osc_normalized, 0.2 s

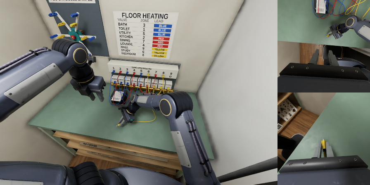R 415 211 40, -35 49 -80, 82 57 0, 14. L 345 259 363, 15 0 -99, 0 -100 0, 32. Base. Camera 54 17 709, 72 13 -69, 18 -98 0

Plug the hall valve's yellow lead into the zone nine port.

[0.157, -0.123, 0.214, -0.001, -0.002, -0.345, 0.99, 0.000, 0.000, 0.000, 0.000, 0.000, 0.000, 0.41, 0.000, 0.000, 0.000]
